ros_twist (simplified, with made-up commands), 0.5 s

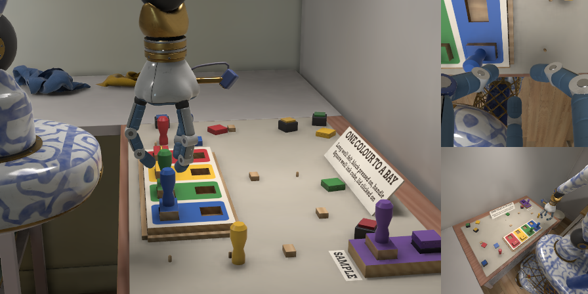R 339 -122 155, 1 0 -100, -51 -86 -1, 40, tips 0 -28 147, 24 14 147, -25 14 147. Base. Camera 296 -1082 507, 12 94 -33, 99 -12 0

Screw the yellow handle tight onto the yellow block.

twist: {linear: {x: 0.054, y: -0.043, z: -0.003}, angular: {x: -0.02, y: 0.00, z: 1.52}}
gripper: {position: 0.040}
thumb: {thumb_x: 0.000, thumb_y: 0.000, thumb_z: 0.000}
index: {index_x: 0.000, index_y: 0.000, index_z: 0.000}
middle: {middle_x: 0.000, middle_y: 0.000, middle_z: 0.000}
cmd_vel: {linear: {x: 0.000, y: 0.000}, angular: {z: 0.000}}
